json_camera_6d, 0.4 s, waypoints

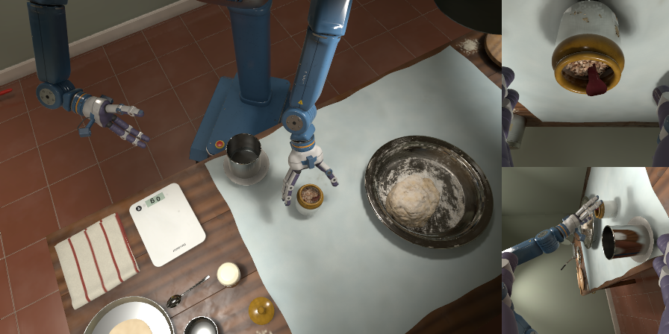R -291 -103 893, 92 39 3, -20 40 89, 126, tips 0 -75 146, 12 74 146, -12 74 146. L 167 65 955, 21 81 55, 94 -31 11, 126, tips 0 75 146, 12 -74 147, -12 -73 147. Camera 997, -5 -44 -90
{"right": {"position": [-0.291, -0.103, 0.893], "rotation": [-0.330, 0.829, -0.452, -0.204, 0.405, 0.891], "gripper": 0.126, "thumb": [0.000, -0.075, 0.146], "index": [0.012, 0.074, 0.146], "middle": [-0.012, 0.074, 0.146]}, "left": {"position": [0.167, 0.065, 0.955], "rotation": [-0.257, -0.494, 0.831, 0.944, -0.314, 0.106], "gripper": 0.126, "thumb": [0.000, 0.075, 0.146], "index": [0.012, -0.074, 0.147], "middle": [-0.012, -0.073, 0.147]}}

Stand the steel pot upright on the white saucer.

{"right": {"position": [-0.291, -0.103, 0.893], "rotation": [-0.333, 0.828, -0.452, -0.205, 0.404, 0.891], "gripper": 0.126, "thumb": [0.000, -0.075, 0.145], "index": [0.012, 0.074, 0.146], "middle": [-0.012, 0.074, 0.146]}, "left": {"position": [0.156, 0.010, 0.886], "rotation": [-0.258, -0.495, 0.830, 0.943, -0.316, 0.104], "gripper": 0.126, "thumb": [0.000, 0.075, 0.146], "index": [0.012, -0.074, 0.147], "middle": [-0.012, -0.073, 0.147]}}
